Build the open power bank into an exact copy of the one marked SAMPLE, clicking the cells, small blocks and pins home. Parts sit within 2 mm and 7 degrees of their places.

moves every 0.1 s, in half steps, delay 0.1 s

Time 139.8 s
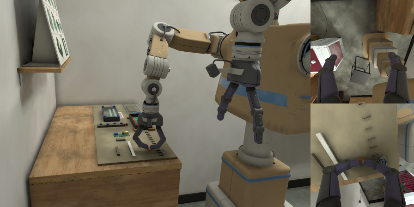C514 R497597463500600500600500494006t500488630i500511630e505495507 L548544385500600500473500596126t500575646i500426647e582460344

R475474534500448500500t500505497i500492496
R468480544501438498500e493482536
R459484550500434500500e488498545
R459488552500432500500e488506546
R461494553500432500500e492504541
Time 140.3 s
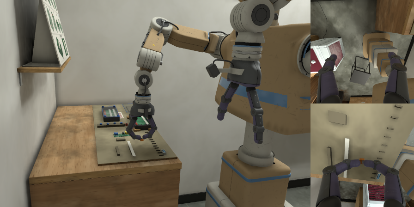C514 R488592473500600500589500545006t500488630i500510631e503490515 L548544385500600500473500596126t500575646i500426647e582461345

R461498553500432500500e493508538
R459496552500432500500e493510536
R461498551500434500500e495512530
R461500551500432500500e496514528
R459498552499432502500e498510529
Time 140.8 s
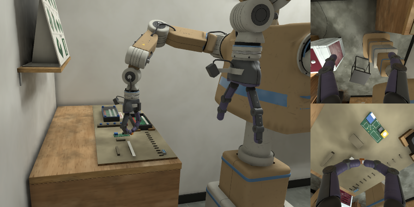C514 R477592487501600500546500589006t500488630i500510631e501492526 L548544385500600500473500596126t500575646i500426647e582460344

R459496552499430502500e498508527
R461498551501432502500e498514520
R466500544501440502500e498516514
R471504539500450500500e497514510
R482504526500462500500e497512503
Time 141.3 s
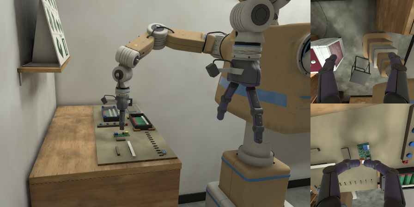C514 R466592500500600500488500599006t500488630i500510631e501495534 L548544385500600500473500596126t500575646i500426647e582460344

R491506516500474500500e498516499
R498510508502486501500e498518493
R501510502e499516491
R502508501
R502504501499500502500
